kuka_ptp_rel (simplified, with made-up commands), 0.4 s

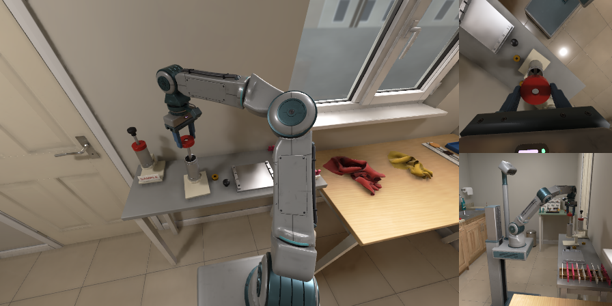R joints 20 41 80 81 -41 90 -171, 527 224 305, 0 0 -100, -74 68 -1, 59. Torso joints 525. Base. Camera 7 137 684, 74 -12 -67, -16 -99 0

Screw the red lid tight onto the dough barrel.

PTP_REL {A1 0.35, A2 0.87, A3 -0.77, A4 2.69, A5 -0.76, A6 -2.71, A7 0.86}
GRIP(49.4)
